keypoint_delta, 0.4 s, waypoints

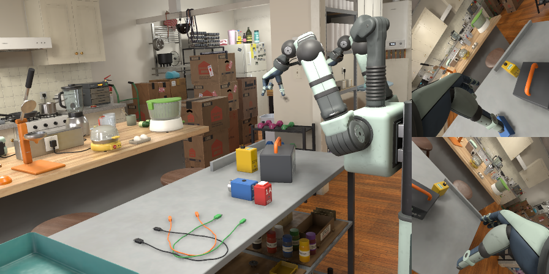R 559 161 1910, 0 100 0, -74 0 67, 81, tips 13 -10 103, 18 89 104, 3 90 105, -11 90 102. L 266 171 1642, 0 100 0, 74 0 -67, 61, tips 13 11 103, 13 -89 104, 5 -36 63, -9 -34 56. Base. Camera 573, -1 20 98, 100 7 0

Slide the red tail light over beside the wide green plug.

R500500499496499504504499497t500507501i500493501m500493500r500493500 L493506491495499505504499496t500495501i500504501m500500500r500500500 B500500500
